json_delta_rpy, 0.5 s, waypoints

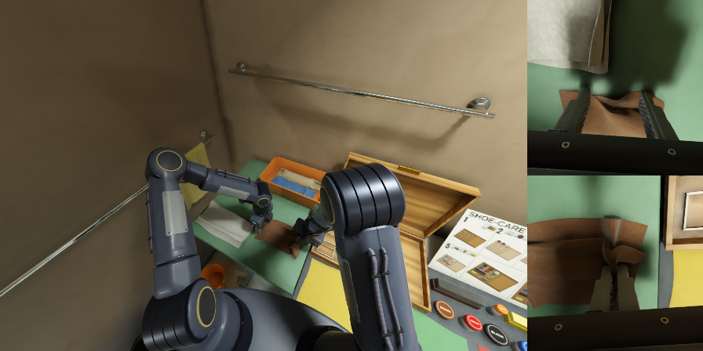R 398 -40 29, 5 19 -98, -25 -95 -19, 5. L 434 131 15, -1 -1 -100, 97 -26 -1, 55. Base. Head 15 45. Camera 51 21 735, 68 18 -71, 26 -97 0

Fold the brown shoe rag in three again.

{"right": {"position": {"x": 3.2, "y": 13.5, "z": -7.1}, "rotation": {"roll": -8.7, "pitch": 1.9, "yaw": -0.3}, "grip": 0.00}, "left": {"position": {"x": 2.5, "y": 12.3, "z": -3.3}, "rotation": {"roll": 0.7, "pitch": -0.8, "yaw": 0.0}, "grip": 0.56}, "base": {"forward": -0.2, "left": 0.1, "turn_left": 0.0}, "head": {"pan": 0.2, "tilt": 0.0}}
